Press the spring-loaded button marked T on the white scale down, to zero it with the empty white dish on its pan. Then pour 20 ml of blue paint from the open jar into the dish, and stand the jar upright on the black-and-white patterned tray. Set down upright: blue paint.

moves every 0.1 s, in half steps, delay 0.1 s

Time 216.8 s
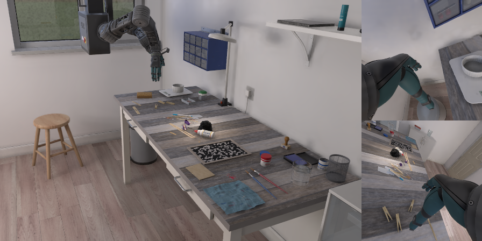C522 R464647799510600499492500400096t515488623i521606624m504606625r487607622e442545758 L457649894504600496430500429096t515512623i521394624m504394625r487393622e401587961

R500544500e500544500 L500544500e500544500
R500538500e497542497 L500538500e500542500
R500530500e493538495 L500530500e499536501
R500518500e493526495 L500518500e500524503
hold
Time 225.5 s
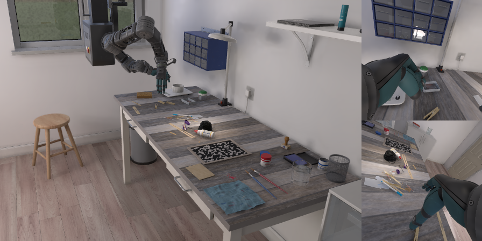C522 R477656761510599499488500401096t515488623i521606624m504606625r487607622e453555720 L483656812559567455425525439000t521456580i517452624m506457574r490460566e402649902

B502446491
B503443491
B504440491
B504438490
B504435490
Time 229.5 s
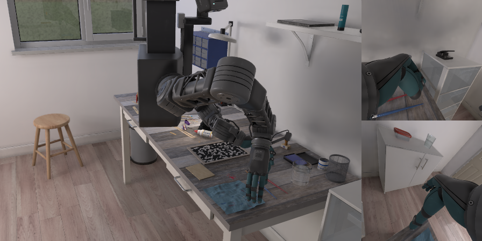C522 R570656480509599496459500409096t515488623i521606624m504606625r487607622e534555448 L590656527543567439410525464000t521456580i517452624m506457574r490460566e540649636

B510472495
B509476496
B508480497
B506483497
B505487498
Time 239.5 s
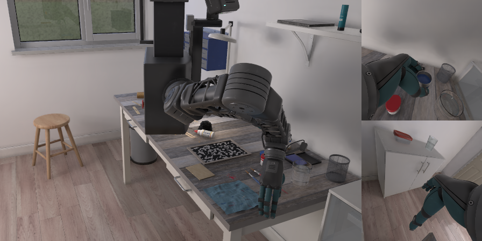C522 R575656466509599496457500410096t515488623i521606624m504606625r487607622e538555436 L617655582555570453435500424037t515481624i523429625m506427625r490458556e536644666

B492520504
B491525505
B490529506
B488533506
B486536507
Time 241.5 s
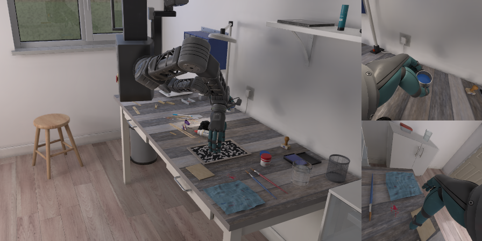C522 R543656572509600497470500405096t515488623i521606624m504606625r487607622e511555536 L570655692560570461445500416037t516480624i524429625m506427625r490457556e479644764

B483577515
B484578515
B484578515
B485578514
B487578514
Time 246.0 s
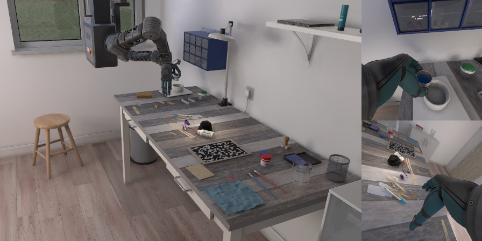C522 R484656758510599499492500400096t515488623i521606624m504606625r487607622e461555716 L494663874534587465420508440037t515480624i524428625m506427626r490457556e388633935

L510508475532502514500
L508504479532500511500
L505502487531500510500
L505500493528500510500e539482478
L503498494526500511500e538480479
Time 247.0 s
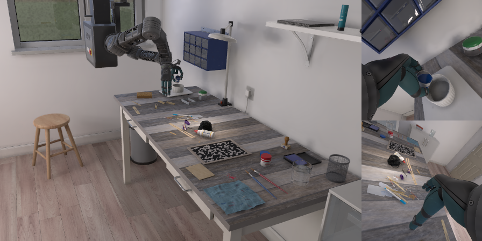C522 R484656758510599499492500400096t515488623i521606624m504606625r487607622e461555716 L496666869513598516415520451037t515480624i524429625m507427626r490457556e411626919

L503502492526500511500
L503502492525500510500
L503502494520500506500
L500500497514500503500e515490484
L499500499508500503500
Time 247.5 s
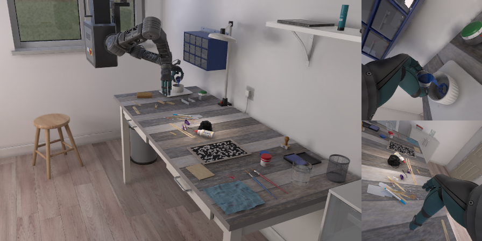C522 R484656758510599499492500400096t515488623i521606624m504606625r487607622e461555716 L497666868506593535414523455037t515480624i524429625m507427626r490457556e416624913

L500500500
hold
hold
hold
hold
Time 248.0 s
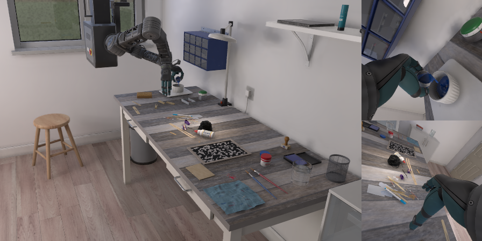C522 R484656758510599499492500400096t515488623i521606624m504606625r487607622e461555716 L496666868505592539413523456037t515480624i524429625m507427626r490457556e417623911

hold
hold
hold
hold
hold
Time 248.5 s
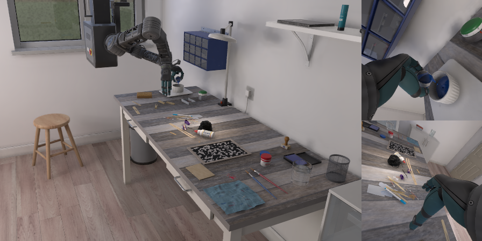C522 R484656758510599499492500400096t515488623i521606624m504606625r487607622e461555716 L496666868505592538413523456037t515480624i524429625m507427626r490457556e417623911

hold
hold
hold
hold
hold
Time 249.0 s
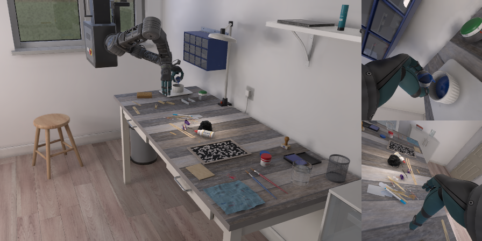C522 R484656758510599499492500400096t515488623i521606624m504606625r487607622e461555716 L496666868505592538413523456037t515480624i524429625m507427626r490457556e417623911

hold
hold
L500498503490500495500
L498498504480500494500
L497498508472500490500
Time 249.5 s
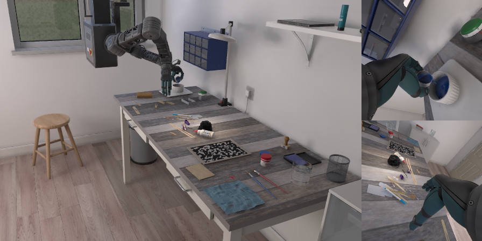C522 R484656758510599499492500400096t515488623i521606624m504606625r487607622e461555716 L497666868507594534414523455037t515480624i524429625m507427626r490457556e415624914

L497498508467500487500
L497498508465500486500e463512542
L497498508465500486500
L497498508465500486500
L497500506464500487500
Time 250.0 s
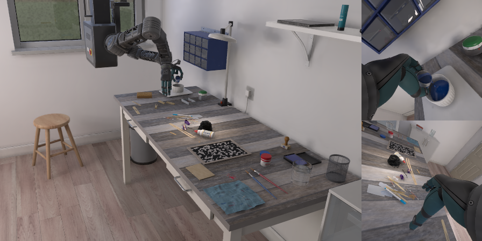C522 R484656758510600499492500400096t515488623i521606624m504606625r487607622e461555716 L496666869517598506416518449037t515480624i524429625m507427626r490457556e405628924

L497502506464500487500
L498502504464500487500
L500496506465500486500
L498490504465500486500e458510525
L498482504465500486500
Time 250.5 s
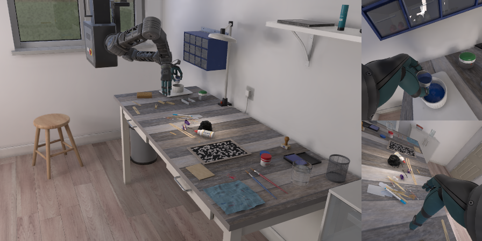C522 R484656758510600499492500400096t515488623i521606624m504606625r487607622e461555716 L496665869529593475418510444037t515480624i524429625m507427626r490457556e394633930

L500476503464500487500
L500476503464500487500
L500476500467500487500
L499480501471500489500
L500484500478500491500
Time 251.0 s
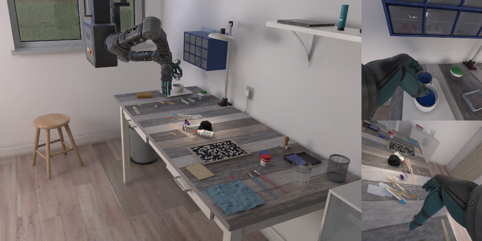C522 R484656758510600499492500400096t515488623i521606624m504606625r487607622e461555716 L496659868538577449418502442037t515480624i524429625m507427626r490457556e385636934

L500492500487500495500
hold
hold
hold
hold
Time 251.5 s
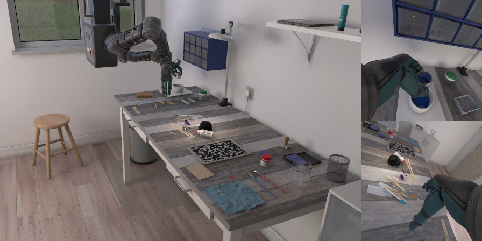C522 R484656758510599499492500400096t515488623i521606624m504606625r487607622e461555716 L496657868540571443418499442037t515480624i524429625m507427626r490457556e383636935

hold
hold
hold
hold
hold
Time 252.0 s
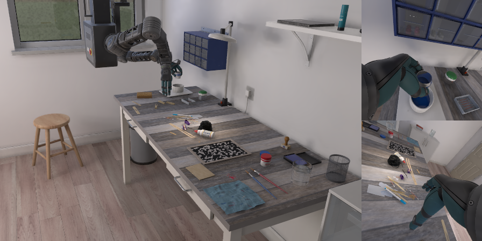C522 R484656758510599499492500400096t515488623i521606624m504606625r487607622e461555716 L496657868540571443418499442037t515480624i524429625m507427626r490457556e383636935

hold
hold
B500497497
B500491489
B500483480
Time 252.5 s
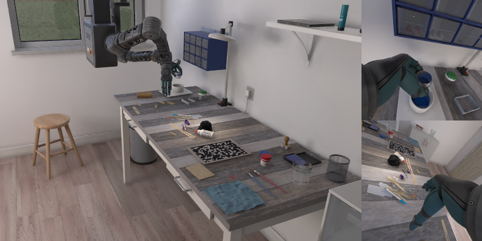C522 R484656757510600499492500400096t515488623i521606624m504606625r487607622e460555714 L497657867540572443418499443037t515480624i524429625m507427626r490457556e385636933

B500474470
B501465462
B502457453
B504450446
B506444439
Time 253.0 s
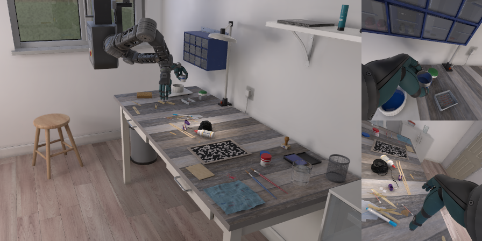C522 R482656732510599498481500402096t515488623i521606624m504606625r487607622e455555693 L508657840533572439412499452037t515480624i524429625m507427626r490457556e403636919

B509439434
B513434430
B518431427
B522430425
B525431423
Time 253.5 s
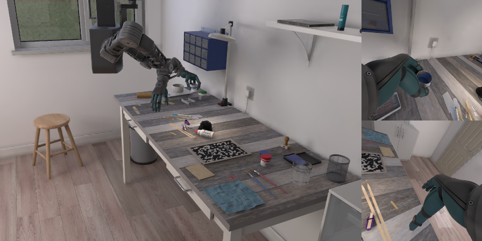C522 R475656673509599495456500410096t515488623i521606624m504606625r487607622e436555638 L528657771516571432403499477037t515480624i524429625m507427626r490457556e452636869

B529433423
B532436425
B534440428
B535446432
B535452437
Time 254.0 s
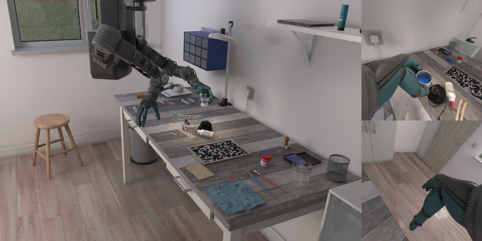C522 R463656625508599493435500424096t515488623i521606624m504606625r487607622e420555605 L538657707499571430400499501037t515480624i524429625m507427626r490457556e485636827

B533459443
B530465449
B526472457
B522479466
B517485475
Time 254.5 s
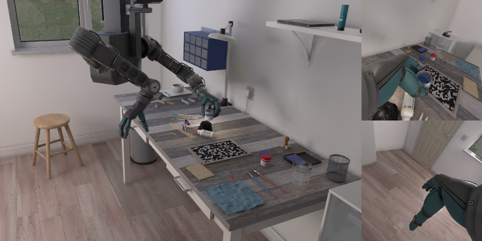C522 R450656590506599492421500439096t515488623i521606624m504606625r487607622e402555578 L540657654484571432402499522037t515480624i524429625m507427626r490457556e515636781

B510490484
hold
hold
hold
hold
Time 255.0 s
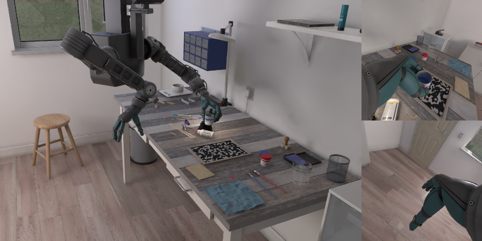C522 R447656585506600492418500442096t515488623i521606624m504606625r487607622e400555575 L539657646482572433403499526037t515480624i524429625m507427626r490457556e518636775

hold
hold
hold
hold
hold
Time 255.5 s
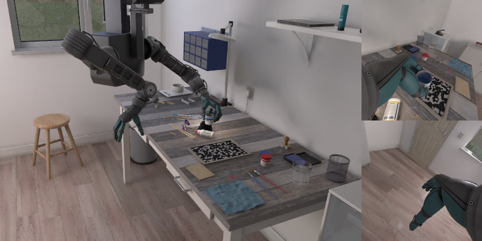C522 R447656585506600492418500442096t515488623i521606624m504606625r487607622e400555575 L540657646482572433403499526037t515480624i524429625m507427626r490457556e518636775

hold
hold
hold
hold
hold
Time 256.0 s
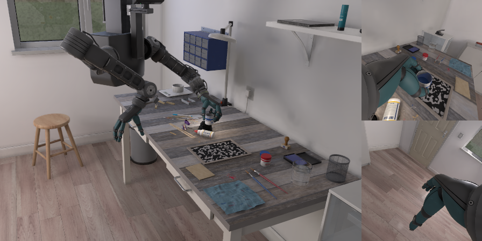C522 R447656584506599492418500442096t515488623i521606624m504606625r487607622e400555575 L540657645482571433403499526037t515480624i524429625m507427626r490457556e518636775

hold
hold
hold
hold
hold
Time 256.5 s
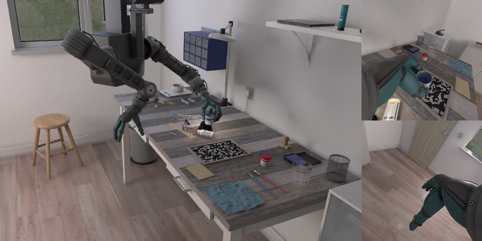C522 R447656584506599492418500442096t515488623i521606624m504606625r487607622e400555575 L540657645482571433403499526037t515480624i524429625m507427626r490457556e518636775

L505504487500496500500
L512510472500494500500
R499500499 L522520450500490500500
L531528439499486499500
L534542433499484499500
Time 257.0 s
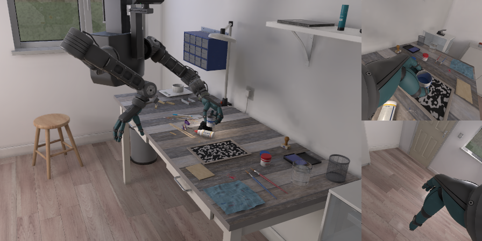C522 R447656585506599492418500442096t515488623i521606624m504606625r487607622e400555575 L542659640484572432402499522037t515480624i524429625m507427626r490457556e518638769

L531554436500484497500e483518426
L525570447501486499500e480518437
L520578463499490499500e475520452
L511576482500494500500e476520474
L503564494e479516486
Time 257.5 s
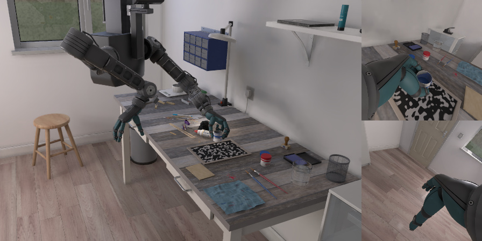C522 R447656584506599492418500442096t515488623i521606624m504606625r487607622e400555575 L550676625494571430400500509037t515480624i524429625m507427626r490457556e512644750

L500546500e486512494
L500530500e492508497
L500520500
L500516500
L500508500
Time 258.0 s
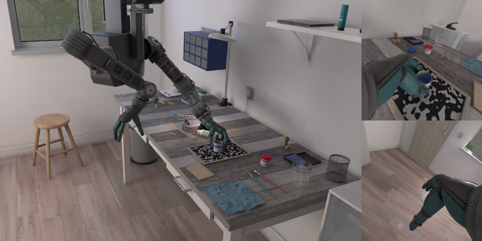C522 R447656584506599492418500442096t515488623i521606624m504606625r487607622e400555575 L550686624494571430400500509037t515480624i524429625m507427626r490457556e509646749

hold
hold
hold
hold
Lt500494499i500503499m500504499
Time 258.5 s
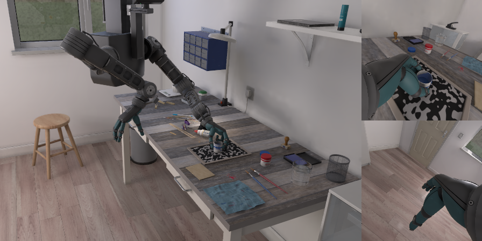C522 R447656584506599492418500442096t515488623i521606624m504606625r487607622e400555575 L550686624494571430400500509037t515480624i524429625m507428626r490457556e509646749

L499500501t500501500i500499500m500499500
L499498501t500502500i500497500m500497500
L500498500t500504500i500495500m500495500
L501494501t500512500i500486500m500487500r500501503
L501484510t500522500i500477500m500477500r500502506
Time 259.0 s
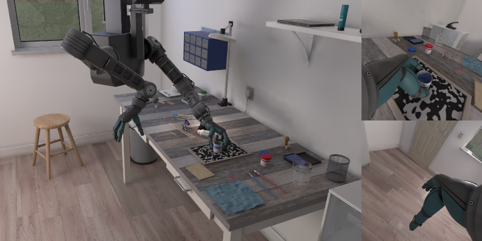C522 R447656584506600492418500442096t515488623i521606624m504606625r487607622e400555575 L550686625494572430400500509046t516484624i524424625m507423626r490457556e509646749

L502474523t500521499i499481500m500478499r500503507
L504460537t500513499r500502506
L505448544i500494500e521486549
L505432550r500500502e523478555
L505424553e525476556
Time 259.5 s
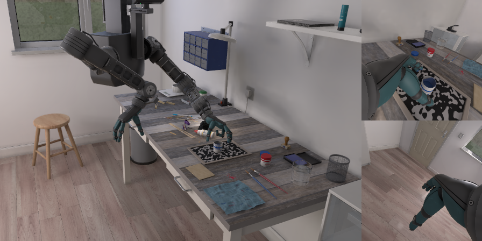C522 R447656584506600492418500442096t515488623i521606624m504606625r487607622e400555575 L551676632494572430400500509093t515507624i524400626m507399625r490460565e513644760

L504424548e521476549
L503436541500500500500r500500501e518478540
L502450528e513480529
L502468520
L501482510
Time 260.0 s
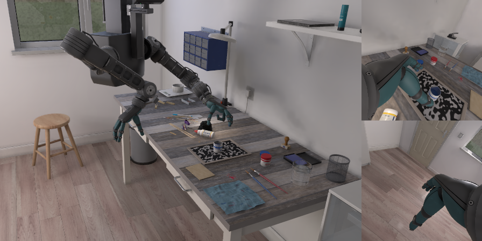C522 R447656585506600492418500442096t515488623i521606624m504606625r487607622e400555575 L552660643494571430400500508093t515507624i524399626m507399625r490460566e517638769

hold
hold
hold
hold
hold
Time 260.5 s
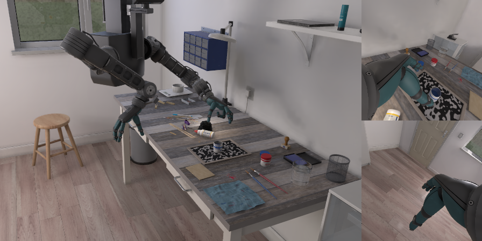C522 R447656584506599492418500442096t515488623i521606624m504606625r487607622e400555575 L552659644494571430400500509093t515507624i524399626m507399625r490460566e517638769

hold
hold
hold
hold
hold
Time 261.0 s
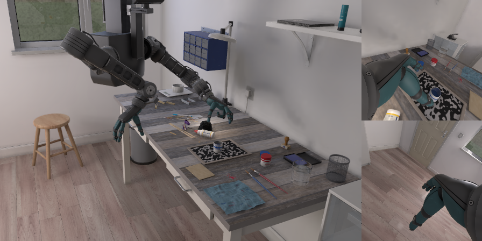C522 R447656584506599492418500442096t515488623i521606624m504606625r487607622e400555575 L552659644494571430400500509093t515507624i524399626m507399625r490460566e517638769

hold
hold
hold
hold
hold
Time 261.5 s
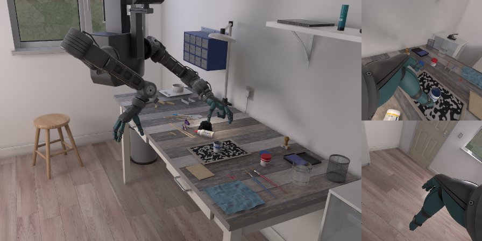C522 R447656584506599492418500442096t515488623i521606624m504606625r487607622e400555575 L552659644494571430400500509093t515507624i524399626m507399625r490460566e517638769

done
